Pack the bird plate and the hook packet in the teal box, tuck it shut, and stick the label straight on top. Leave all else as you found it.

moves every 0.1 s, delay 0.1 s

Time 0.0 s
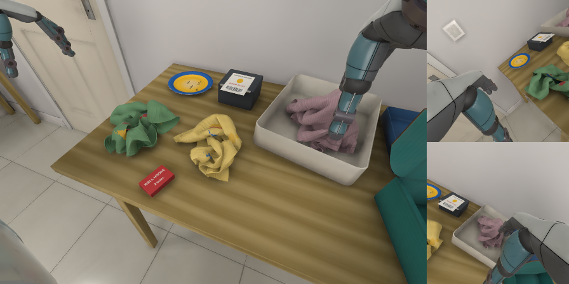C546 R553552317500600499552500586118t521486652i530630654m506630655e638509236 L387560377500600501447500415119t521513652i530370654m506370654e342583281 E532546

hold
R500498500e500504502 L500498500
R500494500e500509504 L500494500e502497502
R500488500e500509506 L500488500e503493503
R500483500e499506506 L500483500e502488503
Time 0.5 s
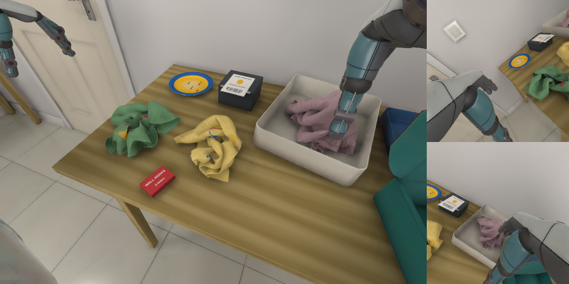C546 R553552318500600500552500586118t521486652i530630654m506630655e639514238 L388560378500600501447501415119t521513652i530370654m506370654e343584282 E532546

R499479499e498502506 L500479499e501483503
R499475499e497498505 L500474499500500500500e501480504
R500473500e496494504 L500472500e501478504
R501477500e497491502 L500476500e501479502
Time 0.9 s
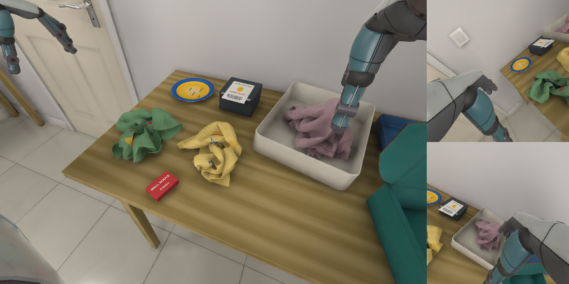C546 R554550320500600500552500586118t521486652i530630654m506630655e639522242 L389558380500600501447501415119t521513652i530370654m506370654e344584286 E532546

R500478500e497490502 L500478500500500500500e501480502
R500478500e497490502 L500478501e501481502
R500477500e497489502 L500478501e501480502
R500478500e497487501 L500478500e501480501
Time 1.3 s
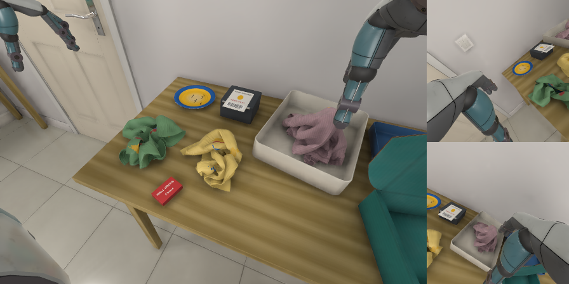C546 R555550322500600500552500586118t521486652i530630654m506630655e638527244 L390558382500600501447501415119t521513652i530370654m506370654e346585289 E532546

R500478500501500499500e497486501 L500478499e501480501
R500478500e497487501 L500477500e501480501
R499478500500500500500e497487501 L500477500e501480501
R500476500e496486501 L501476500e501479502
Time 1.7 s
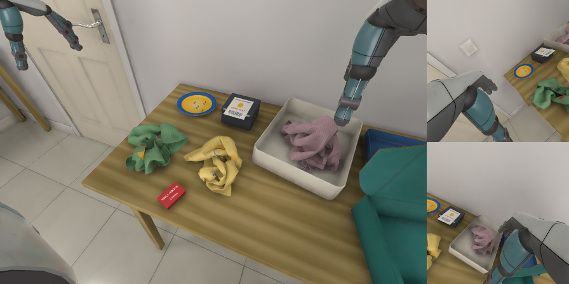C546 R557550324500600500552499586118t521486652i530630654m506630655e638531247 L391558384500600501447501415119t521513652i530370654m506370654e348586292 E532546

R500477500e496486500 L501478500e501480501
R500478500e496486500 L500477500e501480501
R500478500e496486500 L500478500e501480500
R500477500e496487500 L500477500e501479501
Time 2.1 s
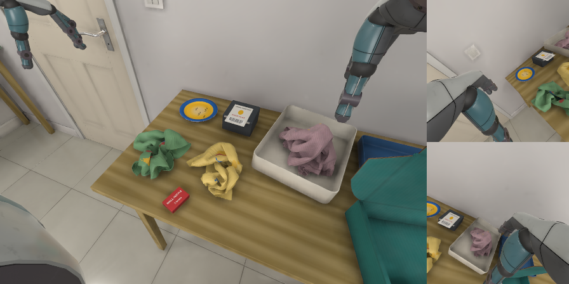C546 R558550326500600500552500586118t521486652i530630654m506630655e638535249 L393558386500600501447501415119t521513652i530370654m506370654e350588295 E532546

R500479500e495489500 L500478500e501480501
R500481500e495492500 L500480500e502481500
R500486500e495493498 L500486501e502484498
R500491501e495498498 L500491501e503488497
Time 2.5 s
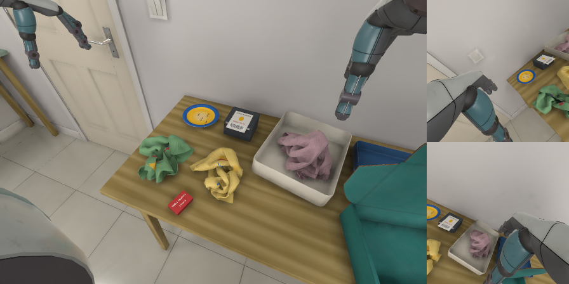C546 R560553329500600500552500586118t521486652i530630654m506630655e638542252 L395561389500600501447501415119t521513652i530370654m506370654e352590298 E532546

R500499501499500500500e495508501 Le502495499
Re497510503 L501500500
hold
R500497500 L500498501500500500500
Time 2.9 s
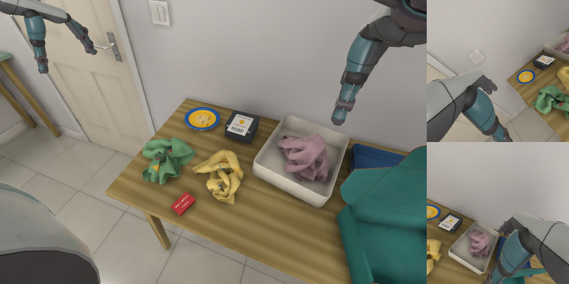C546 R561556331500600499552501586118t521486652i530630654m506630655e637548254 L396564391500600501447501415119t521513652i530370654m506370654e354592298 E532546

hold
R500499499t500501500i500499500m500499500 L500499499t500499500i500501500m500501500
R505510507499498501500t500504501i500496501m500496500e506493492 L514501498501505498500t500496501i500504501m500504500e495495496
R513525518497496502500t500507501i500493501m500492500e512484482 L535505497501512496500t500493501i500507501m500508500e494494495
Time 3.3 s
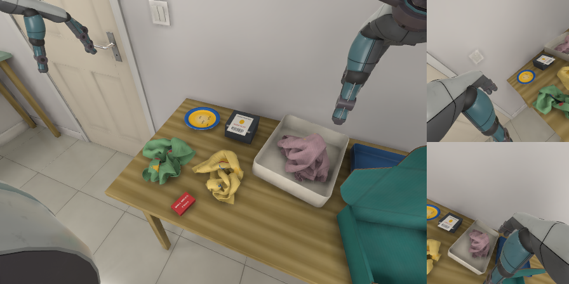C546 R561556331500600499551501586118t521487652i530629654m506630654e638548254 L396564391500600501447501415119t521513652i530371654m506370654e354592299 E532546

R519534523495495503500t500509501i500491501m500490500e512490481 L548508496501516494500t500491501i500509501m500510500e499499500
R521535525496494503500t500511500i500490500m500489500e507506487 L552508496502517493500t500489500i500510500m500511500
R520538526496494503500t500511500i500490500m500489500e504519492 L552510496502517493500t500489500i500510500m500511500
R519537526496494503500t500511500i500490500m500489500e501520496 L551509496501517493500t500489500i500510500m500511500
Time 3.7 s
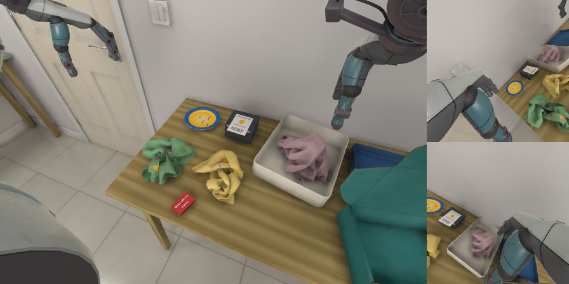C546 R569572341497600491543509590094t522500653i530615655m506616654e641547248 L419567389509600502427508432095t522500653i530385655m506384654e353591299 E532546

R518537525496494503500t500511500i500490500m500489500e500520498 L551509496501518493500t500489500i500510500m500511500
R518537524496494503500t500511500i500489500m500489500e499519499 L551509496502518492500t500489500i500511500m500511500
R514526517498496502500t500511500i500489500m500489500 L552509496502517492500t500489500i500511500m500511500
R507512508t500511500i500489500m500489500 L552509496501517492500t500489500i500511500m500511500
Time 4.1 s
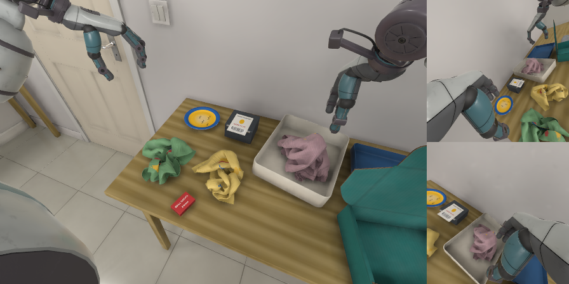C546 R575585350494599484536517592071t522512653i530604655m506604654e641553247 L438571387517598501415515450072t522488653i530396655m506396654e355591303 E532546

Rt500510500i500489500m500489500 L551509495501517492500t500490500i500511500m500511500
Rt500509500i500495500m500495500 L551509495501517492500t500491500i500511500m500512500
R499499500500500500500t500502500i500495500m500495500 L551509496502518492500t500491500i500506500m500505500
Rt500502500m500497500 L552509497502518492500t500493500i500506500m500505500
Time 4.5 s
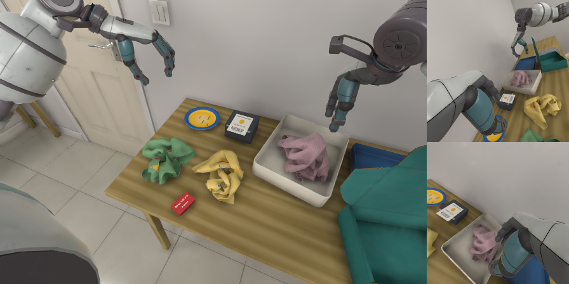C546 R576586351494599485536517592048t522524653i530593655m506593655e641555247 L462575386527596496406526476044t522475653i530410655m506411655e361589312 E532546

Rt500499500m500499500 L552510497502517493500t500498500m500503500
Rt500509499i500493499m500497499 L553509497502517493500t500501500i500502500m500501500
Rt500501500i500499500m500499500 L553509497501517492500t500493499i500506499m500503500
Rt500503500i500498500m500498500 L552509496501517492500t500499500i500501500m500501500
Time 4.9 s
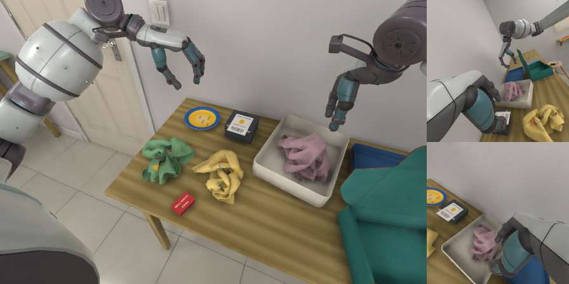C546 R576586351494599485536517592040t522528653i530587654m506590654e641555247 L484579384535593490406535500038t522472653i530414655m506413655e374594323 E532546

Rt500498500i500503500m500501500 L552510497502517493500t500496499i500503499m500502499
Rt500499500 L552509497502517493500t500501500i500497500m500499500
Rm500501500 L552509497502517493500i500498500m500499500
L551509496502517494500
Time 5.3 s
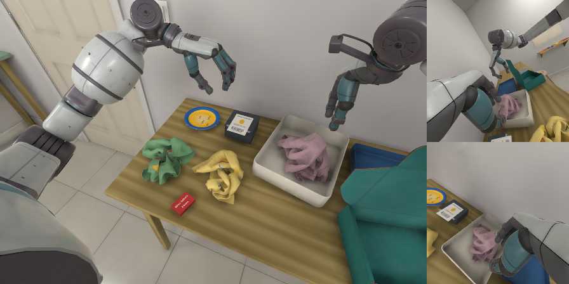C546 R576586351494599485536517592043t521526653i530590654m506591654e641555247 L506583383541590483413544524035t522469653i530415654m506414654e396603333 E532546

L551509496502517494500
L551509497501516494500
L537507498501512495500
L516503499
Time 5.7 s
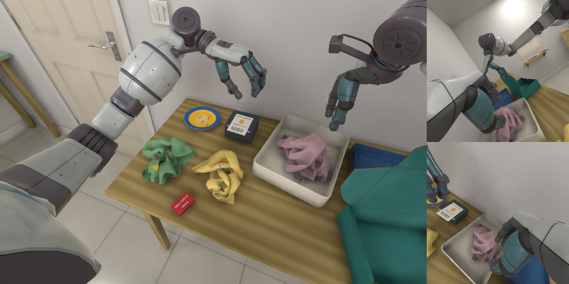C546 R575587351494599485536517592043t521526653i530590654m506591654e640554247 L526586381543587475425550544035t522469653i530414654m506413654e418607340 E532546

L501499499
R498499499
hold
hold
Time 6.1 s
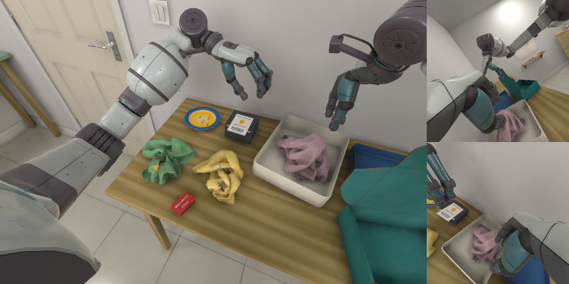C546 R576586351494599485536517592043t521526653i530590654m506591654e641555247 L526586381544587475426550544035t522469653i530414654m506413654e419607340 E532546

L501501501
R502501501 L501501501
hold
L500500500
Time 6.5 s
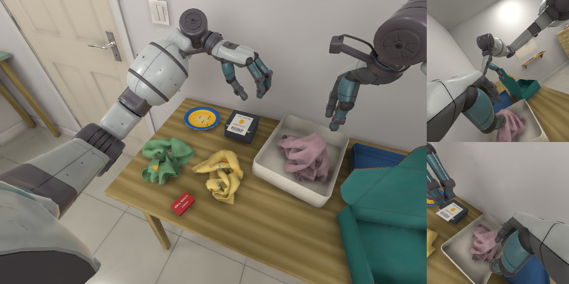C546 R576587351494599485536517592043t521526653i530590654m506591654e641555247 L526587381543587475426550544035t522469653i530414654m506413654e419607340 E532546

hold
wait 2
B500502501
B499506502
B499510503
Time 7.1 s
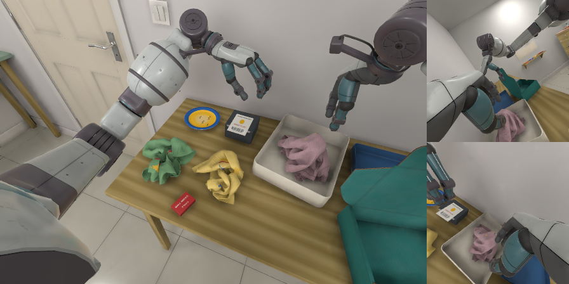C546 R576587351493599485536517592043t521526653i530590654m506591654e640555247 L526587381543587475425550544035t522469653i530414654m506413654e418607340 E532546

B498514505
B498518506
B498521507
B498524508
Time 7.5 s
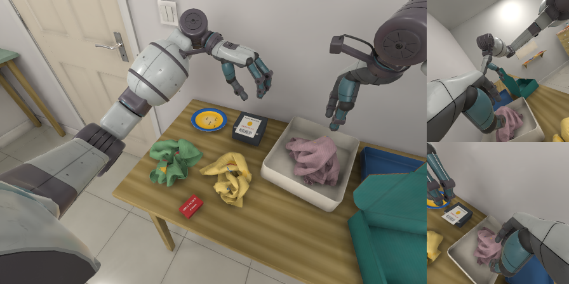C546 R576587351494599485536517592043t521526653i530590654m506591654e641555247 L526587381543587475425550544035t522469653i530414654m506413654e419607340 E532546

B497526509
B496529510
B496532511
B496535512
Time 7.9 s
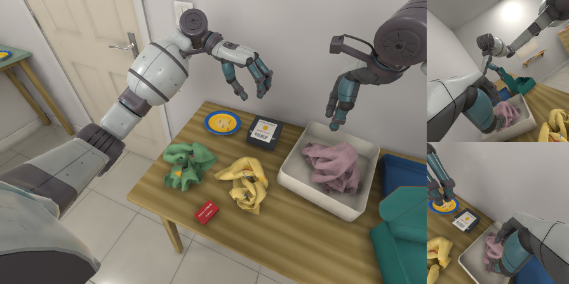C546 R576587351494599485536517592043t521526653i530590654m506591654e640555247 L526587381543587475425550544035t522469653i530414654m506413654e419607340 E532546

B496536512
B495537512
B495538513
B495539513
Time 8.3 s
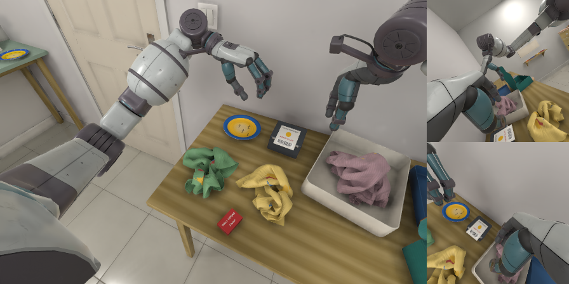C546 R576587351494599485536517592043t521526653i530590654m506591654e641555247 L526587381543587475426550544035t522469653i530414654m506413654e419607340 E532546

B495540514
B495540514
B496540514
B496539513
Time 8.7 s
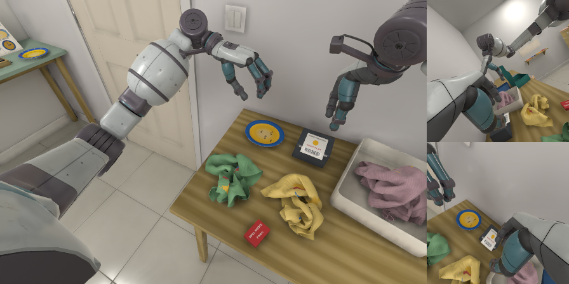C546 R576587351494599485536517592043t521526653i530590654m506591654e641555247 L527587381544587475426550544035t522469653i530414654m506413654e419607340 E532546

B496538512
B495536512
B496534512
B496532511
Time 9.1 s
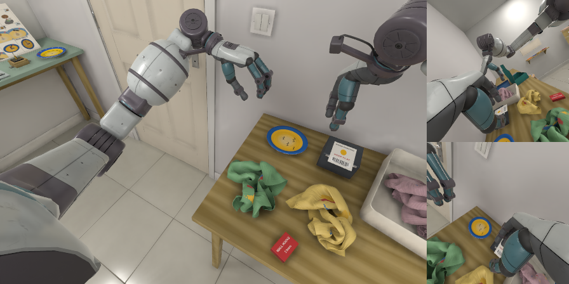C546 R576587351494599485536517592043t521526653i530590654m506591654e641555247 L527587381544587475426550544035t522469653i530414654m506413654e419607340 E532546

B496530510
B497527509
B497524508
B498521507
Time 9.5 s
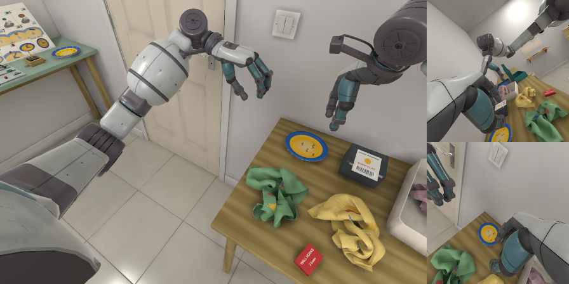C546 R576587351494599485536517592043t521526653i530590654m506591654e642555246 L527587381544587475426550544035t522469653i530414654m506413654e421607339 E532546

R501500499 B498518506
B498514505
B499510504
B500507502
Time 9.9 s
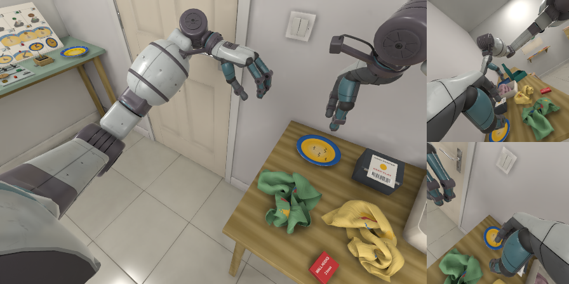C546 R576587351494599485536517592043t521526653i530590654m506591654e641555247 L527587381544586475426550544035t522469653i530414654m506413654e419607340 E532546

hold
hold
hold
hold
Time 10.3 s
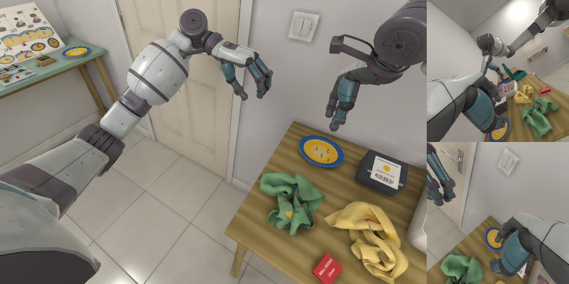C546 R576587351494599485536517592043t521526653i530590654m506591654e641555247 L526587381543587475426550544035t522469653i530414654m506413654e419607340 E532546

hold
hold
hold
hold
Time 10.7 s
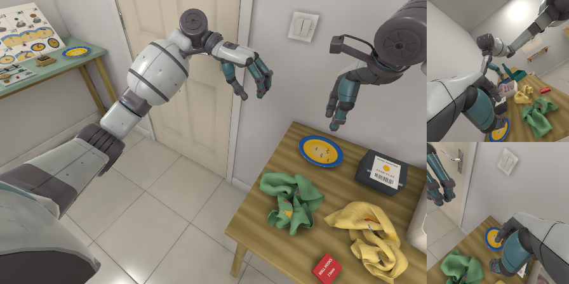C546 R576587351494599485536517592043t521526653i530590654m506591654e641555247 L526587381543587475426550544035t522469653i530414654m506413654e419607340 E532546

hold
E493500
E471500
E438499
E407499
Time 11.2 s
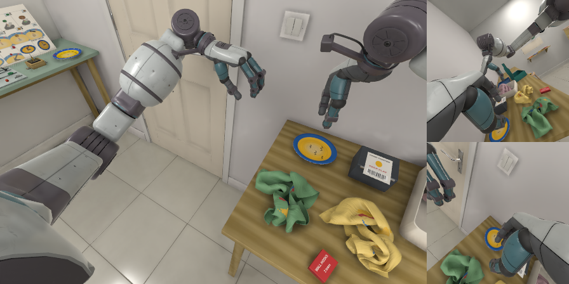C546 R564587358495599484527517595043t521526653i530590654m506591654e638555261 L512587383546587480422550537035t522469653i530414654m506413654e409607332 E527546

E388498
E389499
E410499
E444499
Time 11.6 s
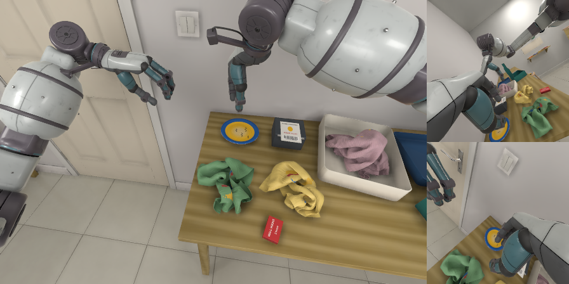C546 R501587373503599484483517597043t521526653i530590654m506591654e610555318 L443587373550587502413550499035t522469653i530414654m506413654e372607282 E501546

hold
hold
hold
hold
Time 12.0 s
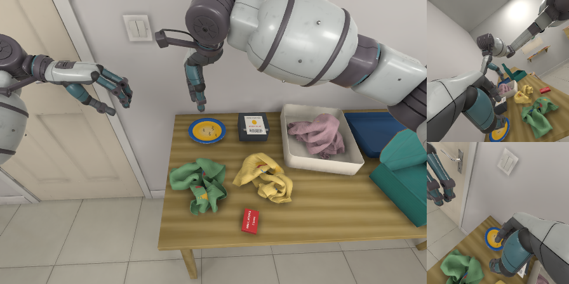C546 R487587372504599484473517595043t521526653i530590654m506591654e601555328 L429587367550587506414550491035t522469653i530414654m506413654e368607269 E495546

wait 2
R508516512 L510515513
R515531523 L519529527
R520541530 L525538534
R520539531 L525536535
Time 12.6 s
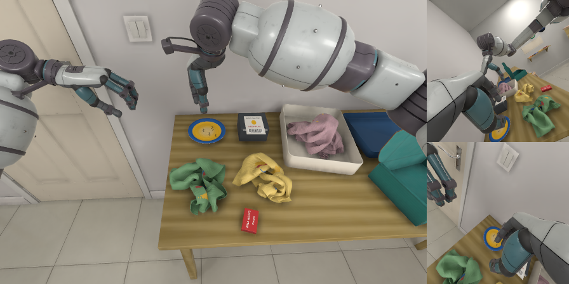C546 R491595378504599484473517595043t521526653i530590654m506591654e604560326 L434594374550586506414550491035t522470653i530414654m506413654e375610275 E495546

R519539529e509514493 L524536533
R518538527 L523534532
R519537527 L522535532
R519539528 L523536532
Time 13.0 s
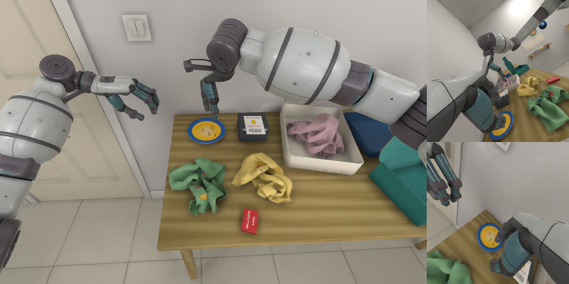C546 R498611390504599483473517595043t521526653i530590654m506591654e607566323 L444609388550586506414550491035t522470653i530414654m506413654e386611284 E495546

R519539529 L524536533
R519539529e500512496 L524536534
R519538528501499500500e499511497 L523536533
R518538527e497512498 L523535532
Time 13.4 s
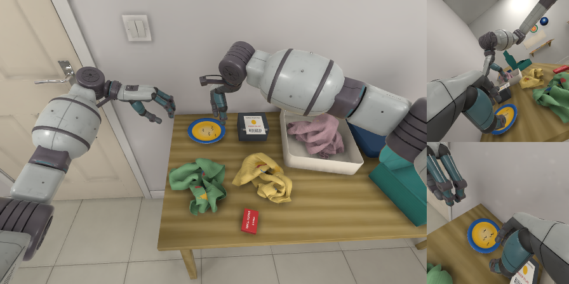C546 R506627403504598483473517595043t521526653i530590654m506591654e606572322 L454625402550586505414551491035t522470653i530414654m506413654e399610294 E495546

R518540527 L523536532
R517535527 L522533531
R512523517 L514521520
hold
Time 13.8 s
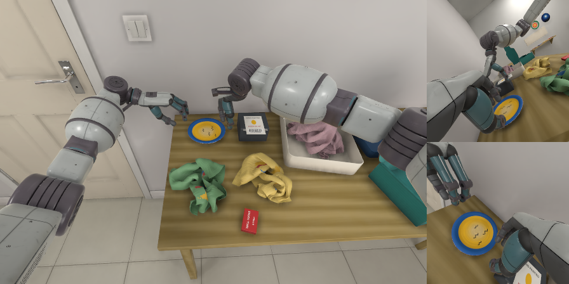C546 R513643414504598483473518595043t521526653i530590654m506591654e604578321 L463639415551586505414551491035t522470653i530414654m506413654e412605304 E495546

L498499500
L498498498501499500500
hold
hold
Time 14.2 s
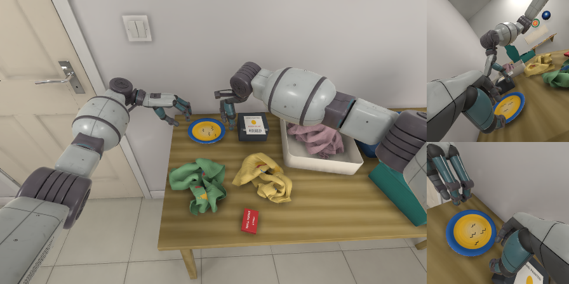C546 R513643414504599484472516595043t521526653i530590654m506591654e604578321 L463639416550586507414551490035t522470653i530414654m506413654e412605304 E495546

hold
hold
R499499499 L499499500
R498499499
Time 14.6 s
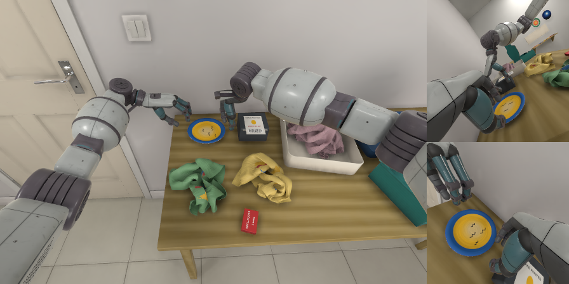C546 R513643414504599484473516595043t521526653i530590654m506591654e604578321 L463640416550586507414551490035t522470653i530414654m506413654e412605304 E495546

hold
R500500500 L500500500
hold
hold
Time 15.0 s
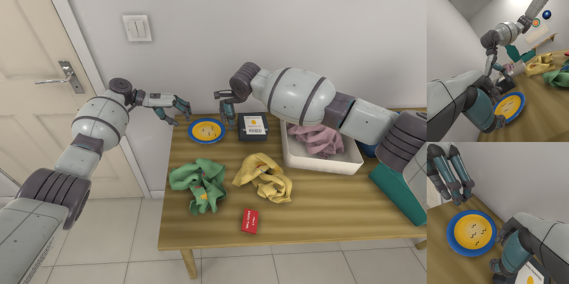C546 R513643414504599484473516595043t521526653i530590654m506591654e604578321 L463639416550586507414551490035t522470653i530414654m506413654e412605304 E495546

R497508499 L504502501
R494517499 L509504502
R494521499 L512506502
R498516501 L512507502
